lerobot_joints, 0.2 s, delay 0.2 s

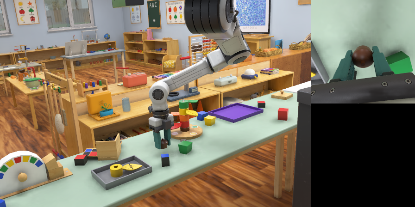R joints 59 70 -121 101 -118 66 45, 684 -19 848, 1 0 -100, 17 -99 0, 40. Torso joints 565. Base. Camera -352 521 1368, 86 -43 -28, -47 -88 -7
{"j1.pos": 58.5, "j2.pos": 70.0, "j3.pos": -120.5, "j4.pos": 101.1, "j5.pos": -118.2, "j6.pos": 66.2, "j7.pos": 44.7, "grip.pos": 43, "t1.pos": 564.7, "forward.pos": 0.0, "left.pos": 0.0, "turn_left.pos": 0.0}

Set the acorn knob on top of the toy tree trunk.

{"j1.pos": 61.2, "j2.pos": 79.5, "j3.pos": -115.4, "j4.pos": 106.0, "j5.pos": -108.4, "j6.pos": 69.3, "j7.pos": 29.8, "grip.pos": 1, "t1.pos": 564.9, "forward.pos": 0.0, "left.pos": 0.1, "turn_left.pos": 0.0}
